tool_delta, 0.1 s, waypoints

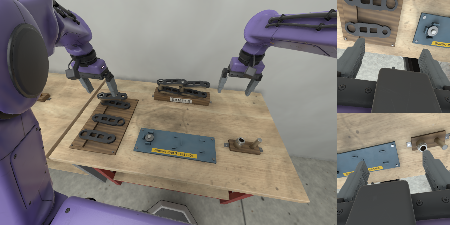R 256 335 397, 0 100 0, 98 0 -19, 94. L -261 335 395, 0 100 0, 98 0 -19, 94. Base. Head 11 50. Camera 603, 0 76 65, 100 0 0

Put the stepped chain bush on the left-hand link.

R496506510500500500460 L494496510500500500480 B500500500 E499499
